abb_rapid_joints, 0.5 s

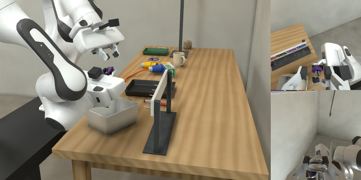R joints 64 0 -41 150 134 90 23, 471 -18 312, 26 90 35, -96 28 0, 26. L joints 34 -14 7 136 -41 20 56, 482 -21 376, 66 -24 -71, -34 -94 0, 36. Camera 891 -997 639, -29 89 -35, 95 31 -1
T_ROB_R: MoveAbsJ [64.4,0.0,-40.9,150.1,133.8,90.1,22.5], vmax, fine, tool0;
T_ROB_R: g_MoveTo 26.4;
T_ROB_L: MoveAbsJ [33.9,-14.3,7.4,135.9,-41.3,20.5,56.3], vmax, fine, tool0;
T_ROB_L: g_MoveTo 36.4;

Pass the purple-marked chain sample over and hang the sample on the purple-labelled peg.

T_ROB_R: MoveAbsJ [64.5,0.0,-40.9,150.1,133.8,90.0,22.5], vmax, fine, tool0;
T_ROB_R: g_MoveTo 0.0;
T_ROB_L: MoveAbsJ [38.6,-20.2,4.5,138.2,-37.9,24.3,53.4], vmax, fine, tool0;
